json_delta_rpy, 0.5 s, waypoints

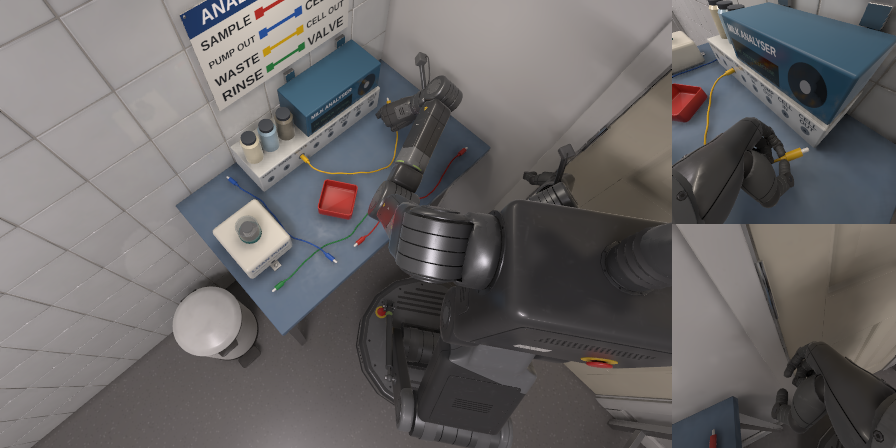R 362 -82 130, 64 30 -71, 25 -95 -17, 9, tips 17 30 106, 18 64 107, 6 44 74, -10 40 66, -22 39 60. L 550 297 48, 54 6 -84, 44 -87 22, 0, tips 18 -37 105, 19 -54 107, 6 -43 66, -10 -41 58, -21 -40 53. Base. Camera -196 338 958, 37 6 -93, 18 -98 1

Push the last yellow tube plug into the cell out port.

{"right": {"position": {"x": 0.3, "y": -0.6, "z": 0.0}, "rotation": {"roll": 0.1, "pitch": 0.0, "yaw": 0.0}, "grip": 0.11, "thumb": {"thumb_x": 0.1, "thumb_y": -0.2, "thumb_z": 0.0}, "index": {"index_x": -0.1, "index_y": -0.4, "index_z": -0.2}, "middle": {"middle_x": 0.0, "middle_y": 0.1, "middle_z": 0.2}, "ring": {"ring_x": 0.0, "ring_y": -0.2, "ring_z": -0.7}, "little": {"little_x": 0.2, "little_y": 0.0, "little_z": 0.1}}, "left": {"position": {"x": -7.0, "y": 4.9, "z": -6.0}, "rotation": {"roll": -9.1, "pitch": -3.4, "yaw": 18.2}, "thumb": {"thumb_x": 0.3, "thumb_y": -5.4, "thumb_z": -2.6}, "index": {"index_x": 1.2, "index_y": 4.1, "index_z": -2.3}, "middle": {"middle_x": 0.0, "middle_y": -1.0, "middle_z": -2.5}, "ring": {"ring_x": -0.8, "ring_y": -2.1, "ring_z": -2.6}, "little": {"little_x": 0.3, "little_y": -0.3, "little_z": -0.5}}}
